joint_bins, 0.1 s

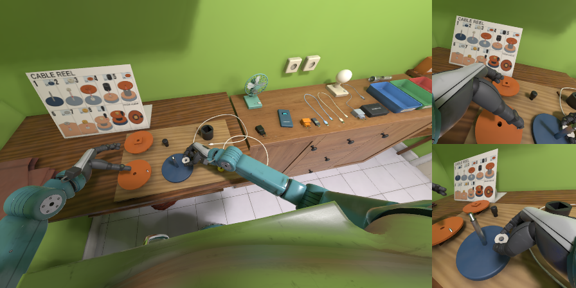R joints 20 17 -48 95 28 -33 57, 434 55 859, -6 76 -64, 100 9 0, 14, tips 16 26 125, 15 66 125, 7 44 71. L joints -14 39 5 125 39 -43 63, 435 267 961, 35 -68 -64, -89 -45 0, 96, tips 15 12 123, 21 -106 124, 4 -106 125. Torso joints 369. Base. Camera 118 -14 1414, 55 -11 -83, -20 -98 0

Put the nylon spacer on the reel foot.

128 128 130 134 127 122 130 0 128 128 128 128 128 128 128 128 127 128 128 128 128 128 128 128 255 128 128 128 128 128 128 128 128 128 128 128 128 128
